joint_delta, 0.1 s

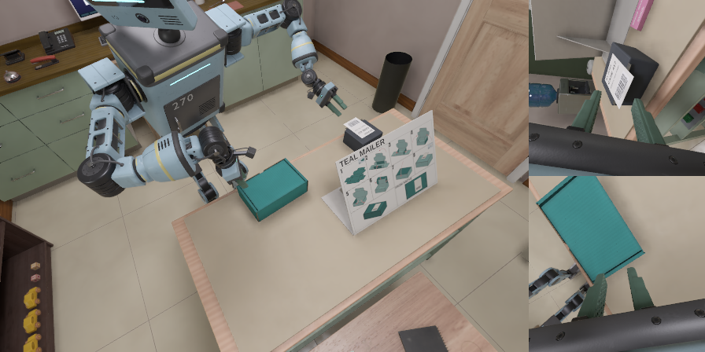R joints 107 34 -84 103 84 -79 8, 512 -96 208, 12 23 -97, 87 -50 -1, 30. L joints 94 92 -114 115 -43 -29 39, 475 494 124, 92 -1 -39, -39 -2 -92, 44. Torso joints 442. Base. Camera 995 -343 917, -50 35 -79, 67 74 -10

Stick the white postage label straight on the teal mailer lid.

R500500500500500500500500 L493492483442266524703496 B500500500
